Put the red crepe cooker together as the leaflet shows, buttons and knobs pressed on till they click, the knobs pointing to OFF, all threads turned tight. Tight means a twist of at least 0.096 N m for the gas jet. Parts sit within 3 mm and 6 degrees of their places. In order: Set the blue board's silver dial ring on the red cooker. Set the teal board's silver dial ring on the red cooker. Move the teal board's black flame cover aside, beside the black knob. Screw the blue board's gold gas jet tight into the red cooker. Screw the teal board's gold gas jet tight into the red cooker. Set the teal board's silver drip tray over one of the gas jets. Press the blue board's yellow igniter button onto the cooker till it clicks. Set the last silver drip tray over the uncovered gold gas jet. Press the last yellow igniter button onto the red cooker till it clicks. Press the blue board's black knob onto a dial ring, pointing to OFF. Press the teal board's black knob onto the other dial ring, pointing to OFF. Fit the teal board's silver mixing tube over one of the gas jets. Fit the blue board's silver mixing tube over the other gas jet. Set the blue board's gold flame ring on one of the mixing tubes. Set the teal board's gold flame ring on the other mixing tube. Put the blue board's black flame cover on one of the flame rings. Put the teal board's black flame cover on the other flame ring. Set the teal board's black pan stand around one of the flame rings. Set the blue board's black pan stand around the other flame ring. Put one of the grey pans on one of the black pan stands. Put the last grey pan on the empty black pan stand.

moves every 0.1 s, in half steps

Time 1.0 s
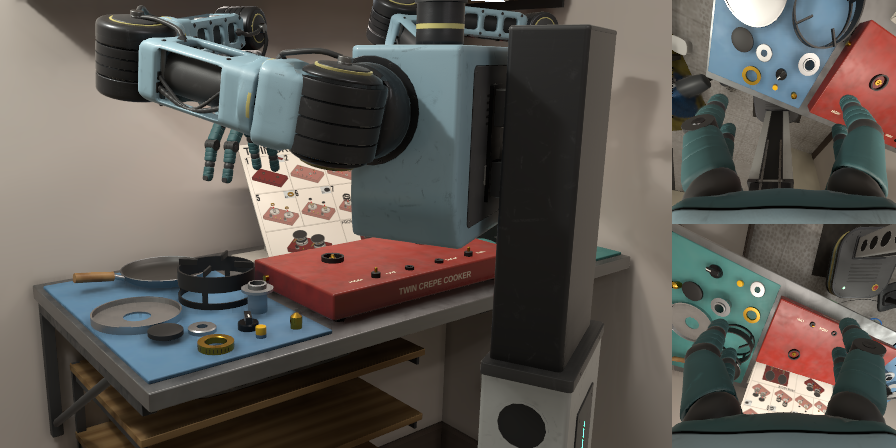C513 R600541616500600500452500412112t519434631i519566631m481566631r481434631e528483591 L464544539500600500548500588112t519566631i519434631m481434631r481566631e443500466

R501498497 L501500497
B496498498
B487494493
L505498496 B475489485
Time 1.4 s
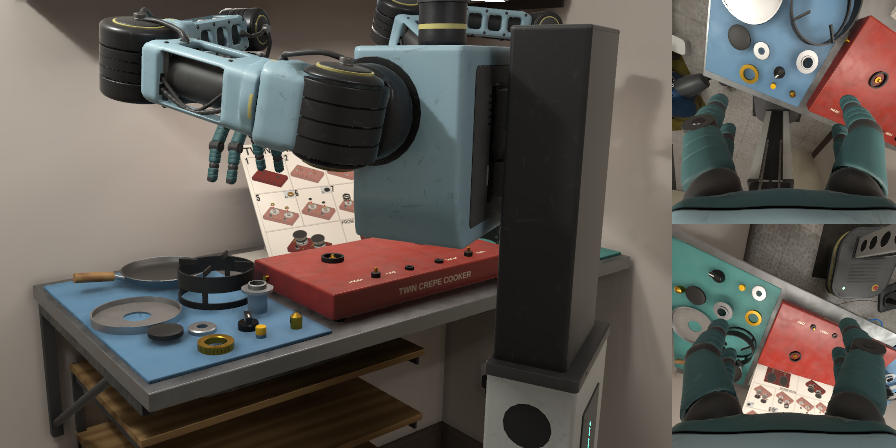C513 R604541616501600500451500413112t519434631i519566631m481566631r481434631e532483591 L467545540500600500549500587112t519566631i519434631m481434631r481566631e445500467

R511502495 B463484478
B454480473
B447477469
B443475467
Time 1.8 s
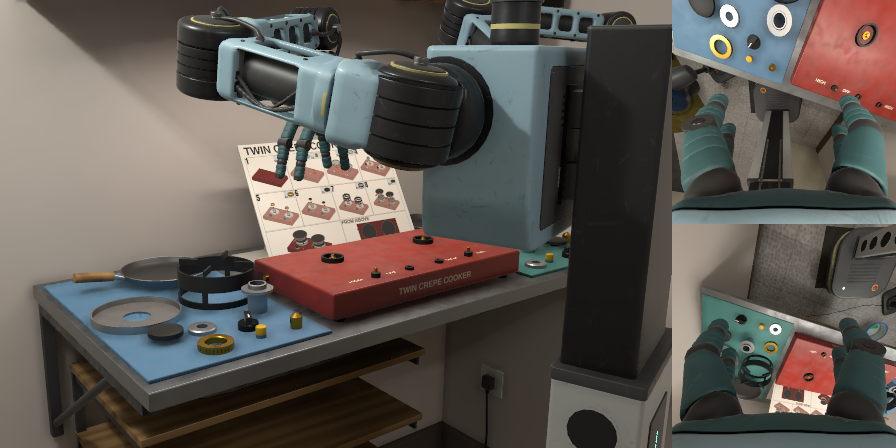C513 R640541607500600500443500418112t519434631i519566631m481566631r481434631e561483589 L497544544500600500557500582112t519566631i519434631m481434631r481566631e465500472

B443475467
B446477468
B451479471
B459482476
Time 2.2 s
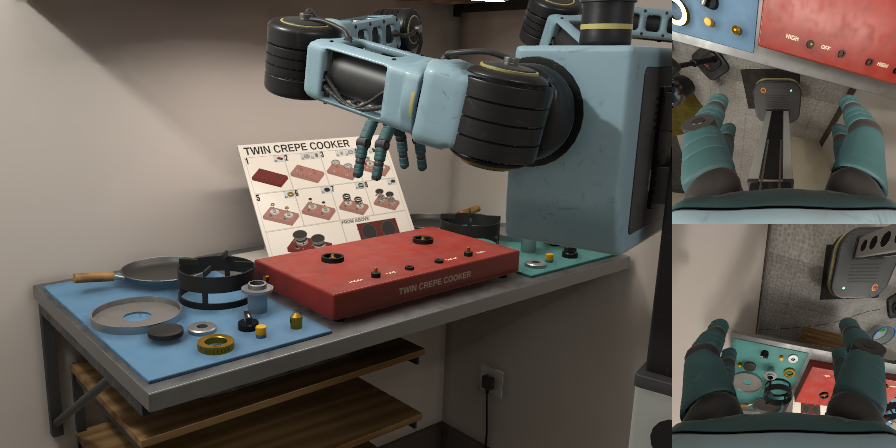C513 R676541595500600500436500423112t519434631i519566631m481566631r481434631e597483584 L528544545500600500564500577112t519566631i519434631m481434631r481566631e490500477

B470487482
B482492489
hold
B499500500
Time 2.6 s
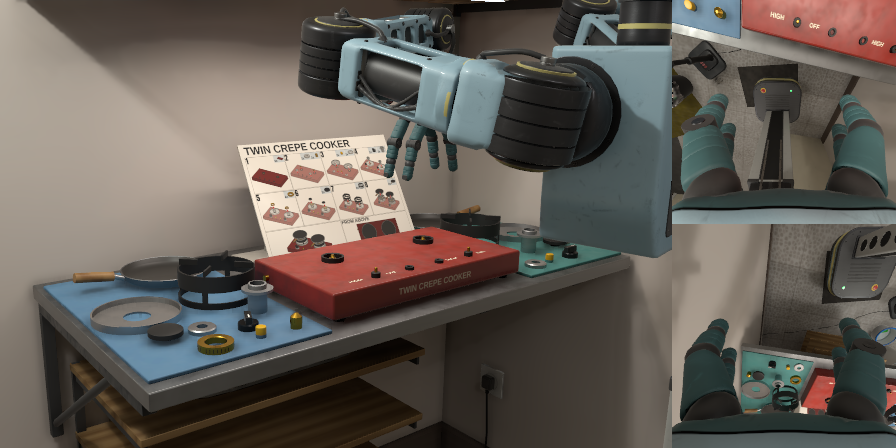C513 R687541591500600500434500425112t519434631i519566631m481566631r481434631e610483581 L537544545499600500566500575112t519566631i519434631m481434631r481566631e500500478

B500500500
B498499499
B497498498
B495498497
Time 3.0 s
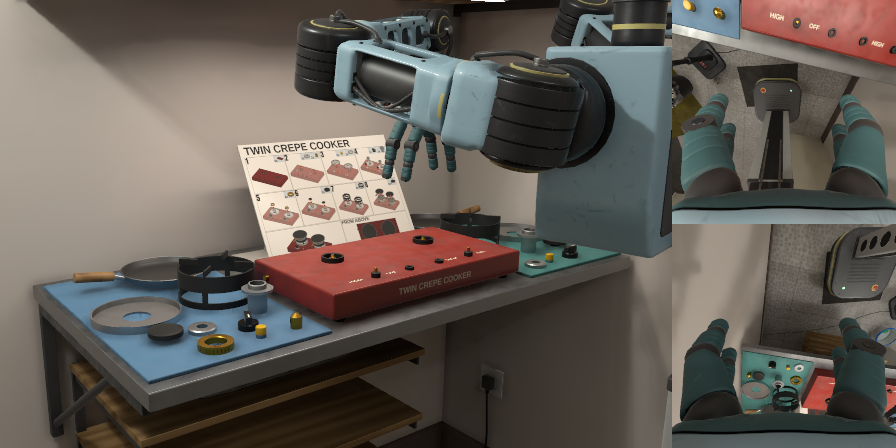C513 R687541591500600500434500425112t519434631i519566631m481566631r481434631e612483581 L538544545500600500566500575112t519566631i519434631m481434631r481566631e501500479

B494497497
B494497497
B493497496
B493497495
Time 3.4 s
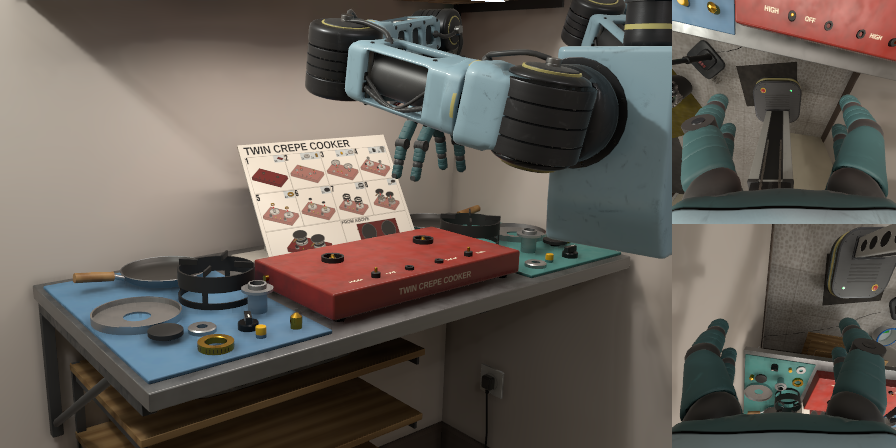C513 R692541589500600500433500426112t519434631i519566631m481566631r481434631e615483580 L541544545500600500567500574112t519566631i519434631m481434631r481566631e504500479

B492496495
B492496495
B491496495
B491496494
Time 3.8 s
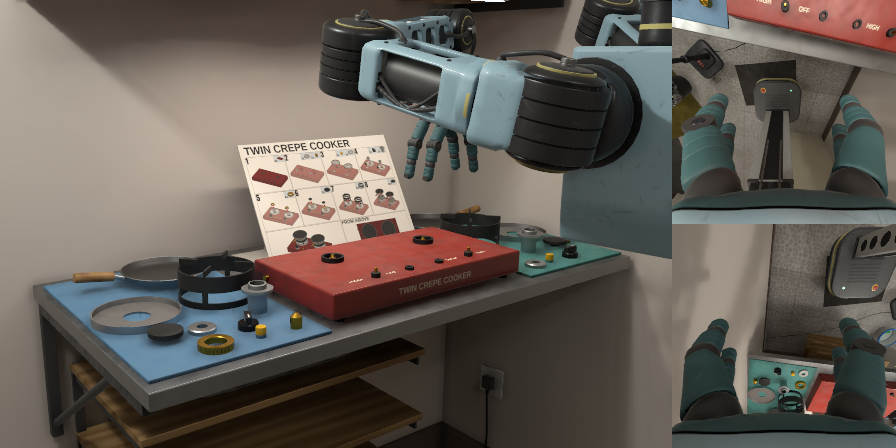C513 R697541586500600500432500427112t519434631i519566631m481566631r481434631e621483579 L547544545500600500568500573112t519566631i519434631m481434631r481566631e508500479

B490495494
B490495494
B490496495
B490496494
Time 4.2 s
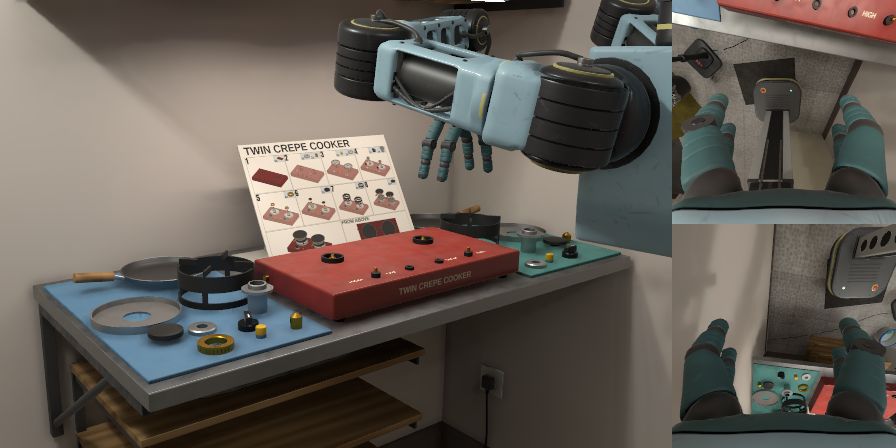C513 R704541583500600500430500428112t519434631i519566631m481566631r481434631e627483577 L553544545500600500570500572112t519566631i519434631m481434631r481566631e512500479

B490495494
B491495495
B491496495
B491496495
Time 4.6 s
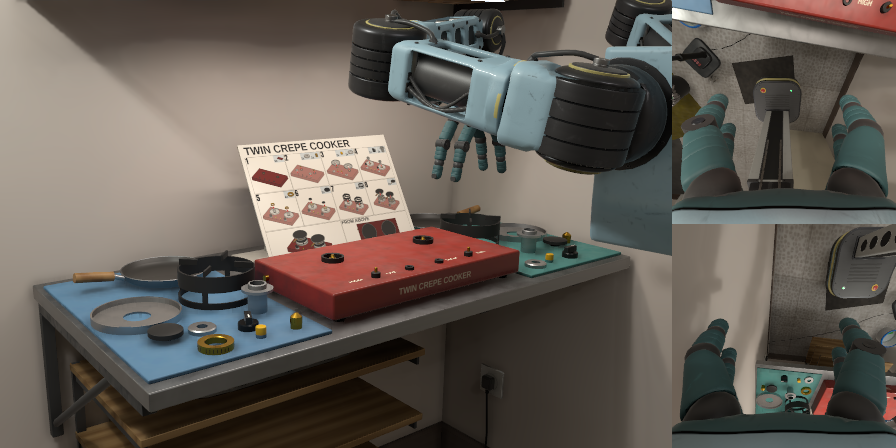C513 R710541580500600500429500429112t519434631i519566631m481566631r481434631e633483576 L558544544500600500571500571112t519566631i519434631m481434631r481566631e517500480

B492496495
B492497495
B493497496
B494497496
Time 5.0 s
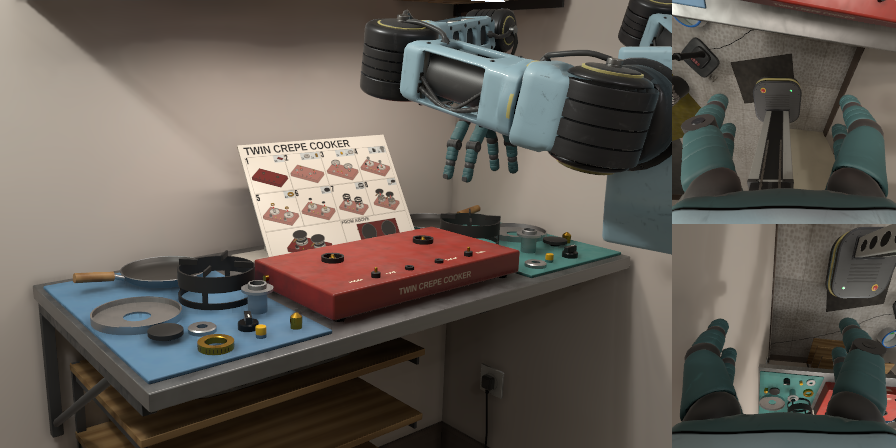C513 R715541578500600500428500430112t519434631i519566631m481566631r481434631e638483574 L562544544500600500572500570112t519566631i519434631m481434631r481566631e521500480

B494497497
B495498497
B496498498
B497499498
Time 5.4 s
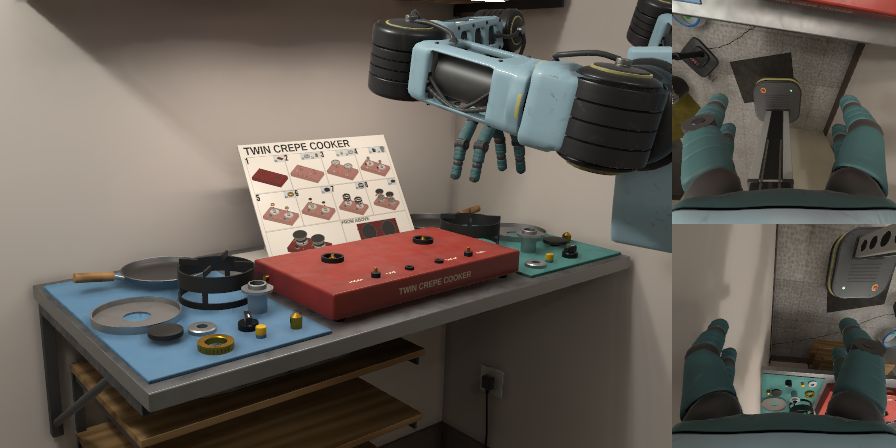C513 R718541576500600500428500431112t519434631i519566631m481566631r481434631e642483573 L565544543500600500572500569112t519566631i519434631m481434631r481566631e523500480

B498499499
hold
hold
B499500499
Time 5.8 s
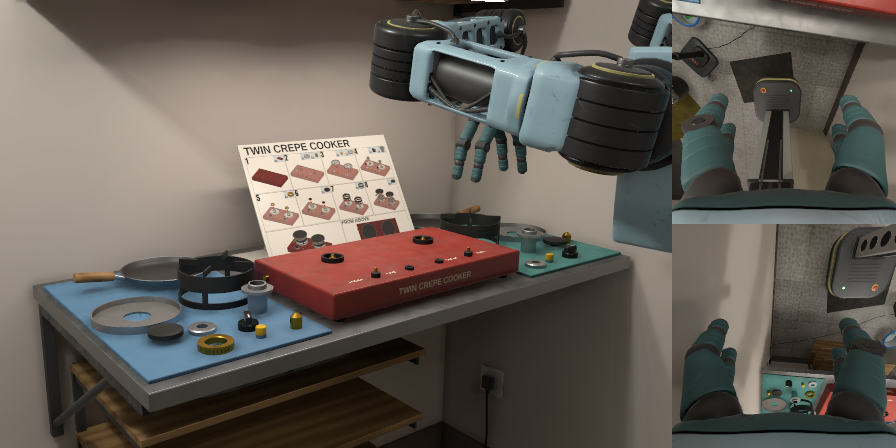C513 R719541576500600500428500431112t519434631i519566631m481566631r481434631e642483573 L566544543500600500572500569112t519566631i519434631m481434631r481566631e524500480

B498499499
B497499498
B497498498
B496498498
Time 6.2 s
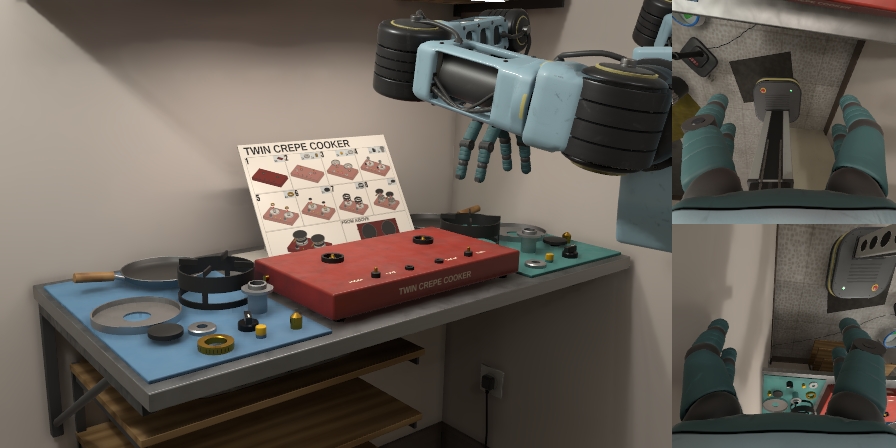C513 R721541575500600500427500431112t519434631i519566631m481566631r481434631e644483572 L568544543500600500573500569112t519566631i519434631m481434631r481566631e525500480

B496498498
B495498497
B495498497
B496498497
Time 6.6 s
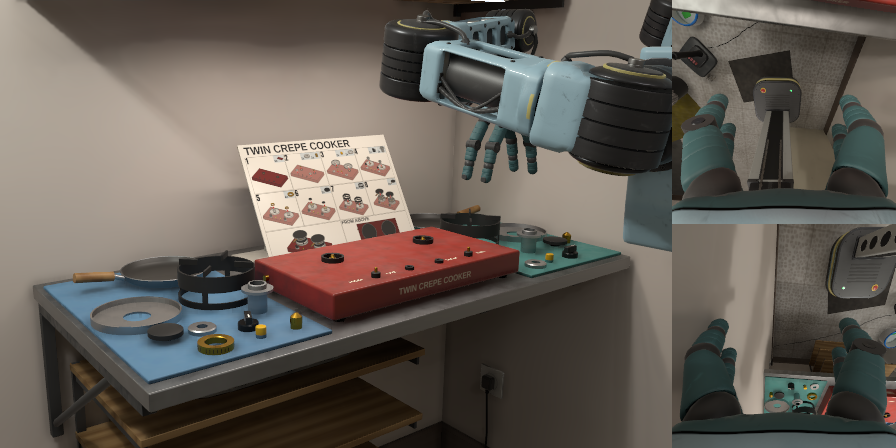C513 R724541573500600500427500432112t519434631i519566631m481566631r481434631e647483571 L570544543500600500573500568112t519566631i519434631m481434631r481566631e527500480

B497498498
B497498498
B497499499
hold
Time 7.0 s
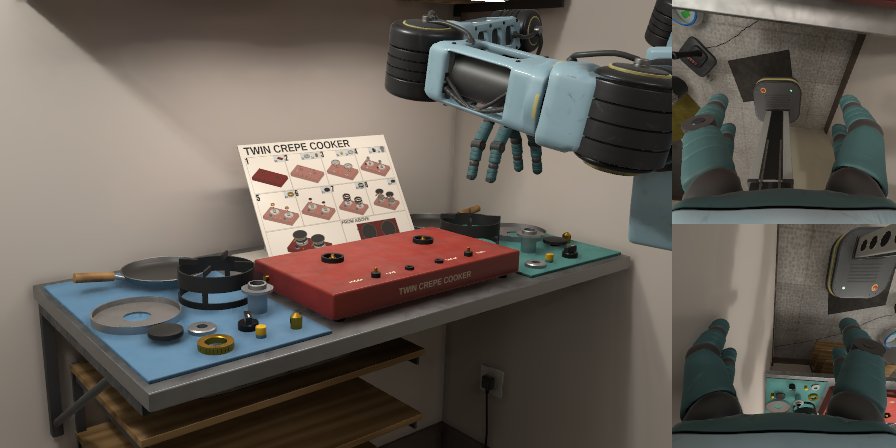C513 R725541573500600500426500432112t518435631i519566631m481566631r481434631e649483571 L572544543500600500574500568112t519566631i519434631m481434631r481566631e529500480

hold
hold
hold
hold
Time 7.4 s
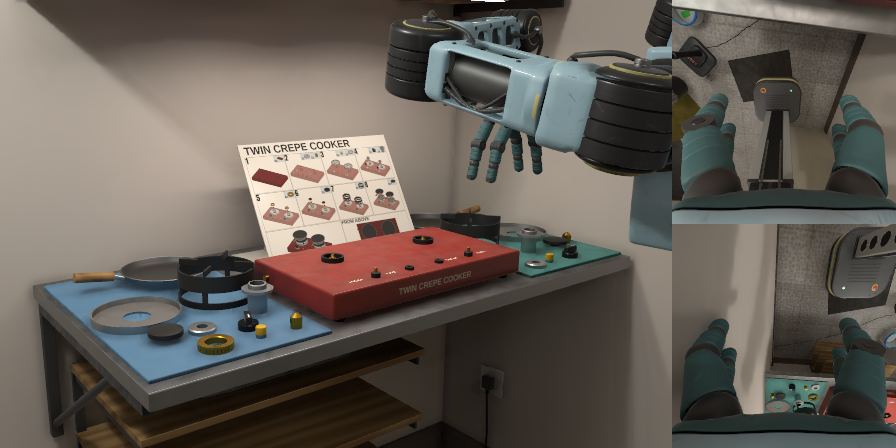C513 R725541572500600500426500432112t519435631i519566631m481566631r481434631e649483571 L572544543500600500574500568112t519566631i519434631m481434631r481566631e529500480

hold
hold
hold
hold
Rt500499500
hold
Rt500498499
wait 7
R483490490494500496500 L488502488500498500500
R463478485487498490500t500498499 L473504477500496500500
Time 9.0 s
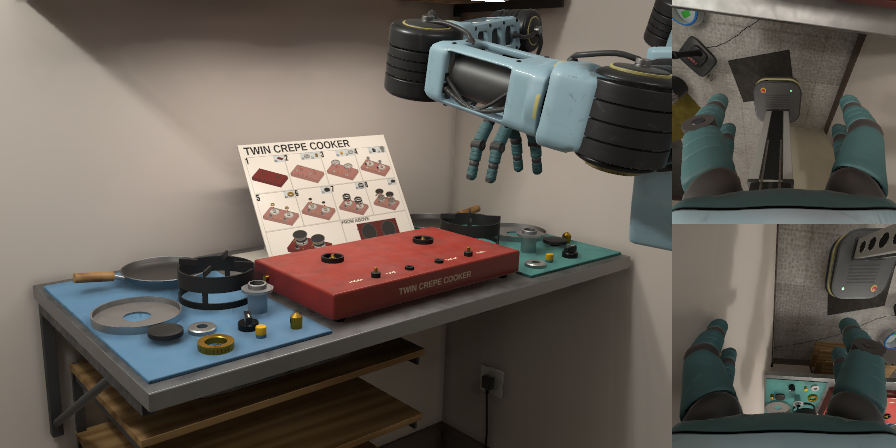C513 R724541572501600498426499432112t519433631i519566631m481566631r481434631e648483571 L571545542500600500573500568112t519566631i519434631m481434631r481566631e528500480

R443456483473498481500t500499500 L452506463500490500500
R429436486459498469500t500501501 L438508454500484500500
R422418494444502454500 L428510446500474500500
R416410502434504441500 L424510443500466500500
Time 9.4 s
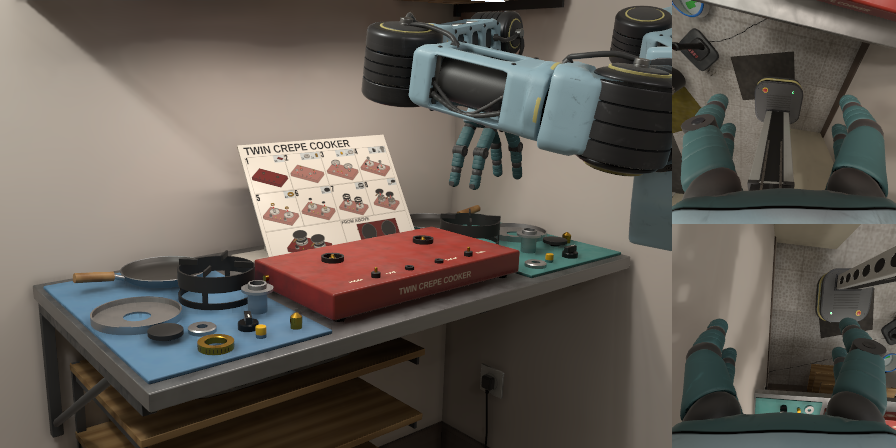C513 R714530570520595475426498432112t519434631i519566631m481566631r481434631e632491568 L561546535500600500566500575112t519566631i519434631m481434631r481566631e521501472

R412408508431510427500 L422510442500460500500
R409412510432512415500 L421510440500458500500
R402418510437514405500 L420510438498458501500
R398422510441514399500 L420510438498458501500
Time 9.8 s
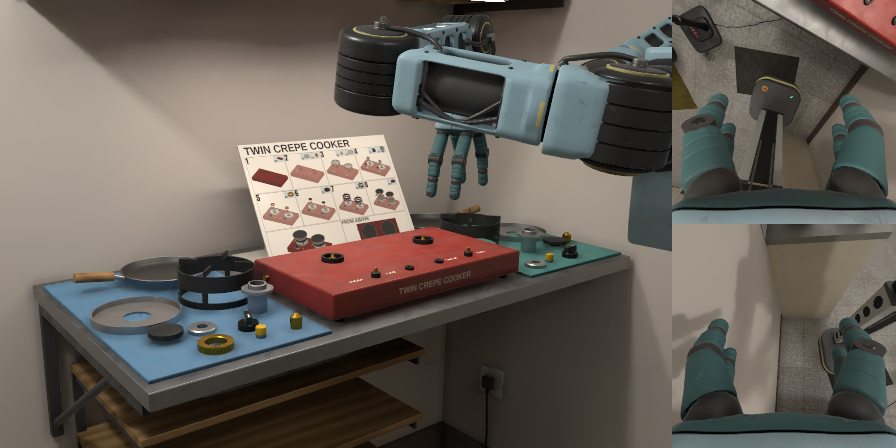C513 R699515571556561443424510436112t519434631i519566631m481566631r481434631e616513562 L548548525500600501546500589112t519566631i519434631m481434631r481566631e513503459

R393428508447514392500 L420512438498458501500
R388434507453516387500 L420512438498458501500
R384444507461516384500 L421512440500458500500
R380450509466516382500 L421510440500458500500
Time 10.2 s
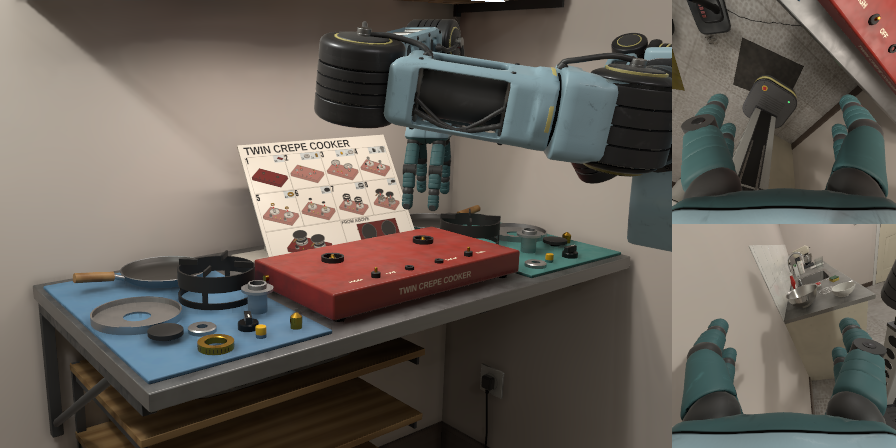C513 R681503572571503430435540436112t519434631i519566631m481566631r481434631e612537553 L535550515500600500524500597112t519566631i519434631m481434631r481566631e508505446

R378460508472516380500 L423510439500458500500
R376466508478518379500 L423510439498458501500
R374476509487518380500 L423510439498458501500
R374484509495520379500 L421510440498458501500
